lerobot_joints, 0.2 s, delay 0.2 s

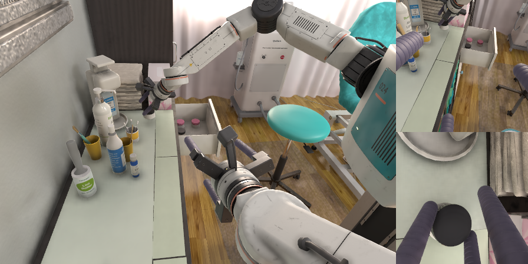R joints 113 39 35 83 54 46 -15, 810 -406 266, 58 -27 -77, 70 -32 64, 55. L joints 142 64 28 128 19 -23 103, 531 90 464, 29 -89 -34, -86 -40 32, 116. Torso joints 713. Camera 558 468 814, 1 -80 -60, -100 -6 6
{"right_j1.pos": 113.0, "right_j2.pos": 38.8, "right_j3.pos": 34.9, "right_j4.pos": 82.6, "right_j5.pos": 54.2, "right_j6.pos": 46.2, "right_j7.pos": -14.6, "right_grip.pos": 48, "left_j1.pos": 141.9, "left_j2.pos": 64.1, "left_j3.pos": 27.7, "left_j4.pos": 128.2, "left_j5.pos": 18.7, "left_j6.pos": -22.7, "left_j7.pos": 103.3, "left_grip.pos": 100, "t1.pos": 713.4}

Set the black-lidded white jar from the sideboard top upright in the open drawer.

{"right_j1.pos": 115.4, "right_j2.pos": 39.6, "right_j3.pos": 33.6, "right_j4.pos": 86.2, "right_j5.pos": 51.9, "right_j6.pos": 50.2, "right_j7.pos": -10.8, "right_grip.pos": 41, "left_j1.pos": 141.9, "left_j2.pos": 64.1, "left_j3.pos": 27.6, "left_j4.pos": 128.3, "left_j5.pos": 18.7, "left_j6.pos": -22.7, "left_j7.pos": 103.3, "left_grip.pos": 100, "t1.pos": 713.4}
